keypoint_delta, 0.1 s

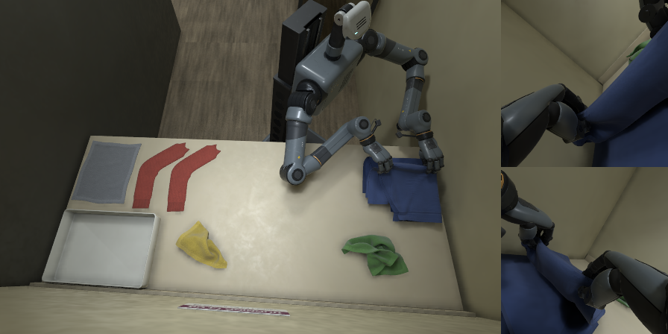R 549 1091 448, 37 86 -35, 36 -48 -80, 3, tips 18 43 121, 25 63 125, 6 62 125, -13 55 121. L 739 1095 435, 29 82 -50, -9 54 84, 2, tips 16 -41 121, 25 -59 125, 6 -61 125, -13 -56 122. Base. Camera 1196, -3 92 39, 100 4 0

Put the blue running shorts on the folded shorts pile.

R499511514505497495501500502t504527485i498476490m500487494r500499499 L501512515502495492501499500t506471485i498520491m500512494r500501499 B500500500
